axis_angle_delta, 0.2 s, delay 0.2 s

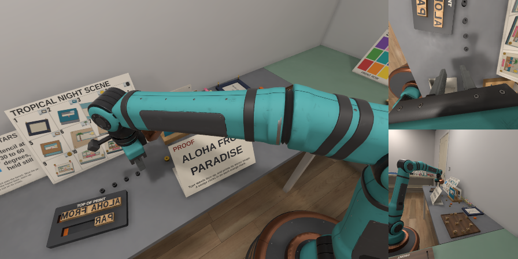R 645 402 131, -1 0 -100, 100 -1 -1, 33. Base. Camera 253 432 632, 57 -37 -73, -59 -80 -6

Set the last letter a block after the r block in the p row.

position: 1.9 -13.2 -0.1; rotation: -0.03 -0.02 1.00 14.6
base: 0.0 0.0 0.0
